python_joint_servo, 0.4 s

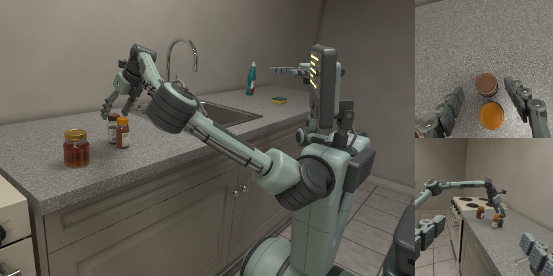R joints 67 41 13 134 -75 85 30, 348 -130 283, 46 89 -7, 88 -46 -8, 116. L joints -48 137 65 79 -81 72 34, 715 279 115, 57 0 -82, 1 -100 0, 69. Torso joints 223. Camera -162 874 399, 59 -74 -32, -76 -64 8
right.servo_j([1.171, 0.717, 0.226, 2.334, -1.316, 1.476, 0.516])
right.gripper.move(0.116)
left.servo_j([-0.842, 2.397, 1.135, 1.374, -1.408, 1.251, 0.590])
left.gripper.move(0.069)
torso.move(0.223)

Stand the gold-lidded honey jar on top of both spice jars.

right.servo_j([1.173, 0.717, 0.224, 2.333, -1.317, 1.476, 0.517])
left.servo_j([-0.711, 2.301, 1.107, 1.443, -1.442, 1.382, 0.697])
left.gripper.move(0.100)
